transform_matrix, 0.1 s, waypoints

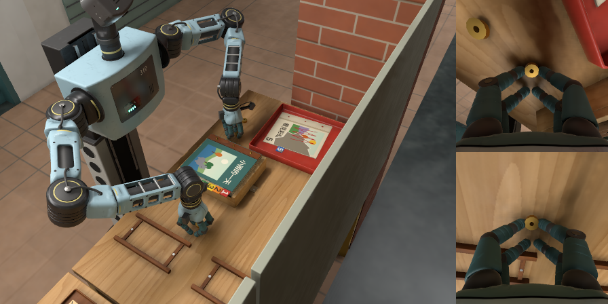R 430 -190 15, 0 0 -100, 99 13 0, 16, tips 19 -16 130, 19 16 130, -19 10 128, -19 -10 129. L 319 234 16, 0 0 -100, 76 -65 0, 18, tips 18 16 131, 19 -18 131, -19 -11 129, -19 7 129. Base. Camera 901 -709 1048, -38 59 -71, 86 50 -5
right matrix: -0.131 0.991 -0.001 0.430 0.991 0.131 -0.004 -0.190 -0.004 -0.001 -1.000 0.015; gripper: 0.016; thumb: 0.019 -0.016 0.130; index: 0.019 0.016 0.130; middle: -0.019 0.010 0.128; ring: -0.019 -0.010 0.129
left matrix: 0.647 0.763 0.003 0.319 0.763 -0.647 -0.003 0.234 -0.001 0.004 -1.000 0.016; gripper: 0.018; thumb: 0.018 0.016 0.131; index: 0.019 -0.018 0.131; middle: -0.019 -0.011 0.129; ring: -0.019 0.007 0.129
base: 0.000 0.000 0.000

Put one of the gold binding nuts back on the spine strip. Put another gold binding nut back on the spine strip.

right matrix: -0.122 0.993 -0.007 0.430 0.993 0.122 0.000 -0.190 0.000 -0.007 -1.000 0.038; gripper: 0.002; thumb: 0.019 -0.013 0.129; index: 0.019 0.010 0.128; middle: -0.019 0.011 0.128
left matrix: 0.647 0.763 -0.003 0.319 0.763 -0.647 0.002 0.234 -0.001 -0.004 -1.000 0.037; gripper: 0.003; thumb: 0.018 0.012 0.130; index: 0.019 -0.010 0.129; ring: -0.019 0.008 0.129
